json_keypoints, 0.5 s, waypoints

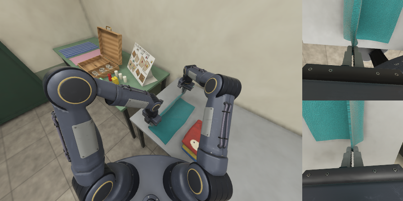R 646 -272 110, 11 -8 -99, 67 74 2, 5. L 356 -2 111, 1 1 -100, -68 -74 -2, 3. Base. Head 0 50. Camera 51 -1 710, 64 0 -77, 0 -100 0
{"right": {"points": [633.0, -262.4, 229.3, 638.1, -280.8, 110.1, 654.8, -262.5, 110.6]}, "left": {"points": [354.5, -4.0, 230.9, 347.6, -11.1, 110.8, 363.5, 6.2, 111.1]}, "base": [0.0, 0.0, 0.000], "head": [0.001, 0.872]}

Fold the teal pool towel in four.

{"right": {"points": [632.4, -262.1, 229.8, 637.2, -281.1, 110.7, 654.8, -261.8, 111.2]}, "left": {"points": [353.9, -3.6, 231.1, 347.8, -9.7, 111.0, 362.1, 5.9, 111.3]}, "base": [-6.3, -7.4, 0.000], "head": [0.002, 0.870]}
